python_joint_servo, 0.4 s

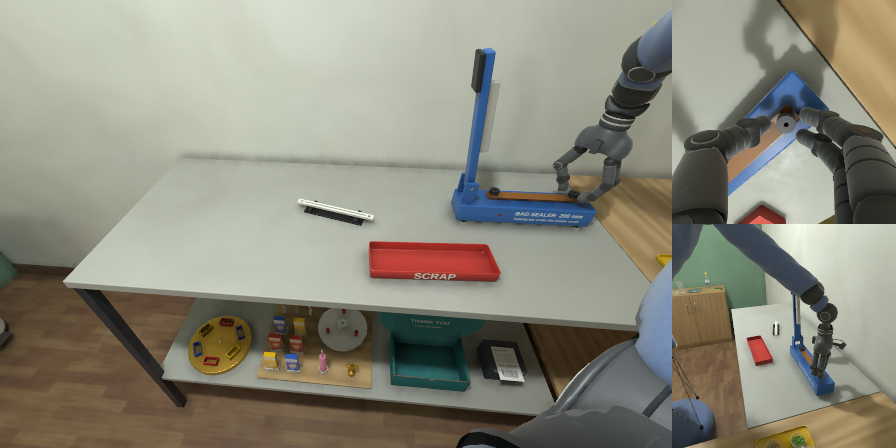R joints -21 135 -40 91 -21 41 -81, 501 -928 102, 0 0 -100, -98 -20 0, 34, tips 0 -28 177, 15 29 178, -15 27 178. Torso joints 565. Camera 131 -45 589, 69 -32 -65, -42 -91 0
arm.servo_j([-0.362, 2.362, -0.702, 1.582, -0.365, 0.712, -1.420])
arm.gripper.move(0.034)
arm.move_thumb(0.000, -0.028, 0.177)
arm.move_index(0.015, 0.029, 0.178)
arm.move_middle(-0.015, 0.027, 0.178)
torso.move(0.565)

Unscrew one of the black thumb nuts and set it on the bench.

arm.servo_j([-0.259, 2.258, -0.604, 1.561, -0.632, 0.660, -0.681])
arm.gripper.move(0.033)
arm.move_thumb(0.000, -0.029, 0.176)
arm.move_index(0.015, 0.027, 0.179)
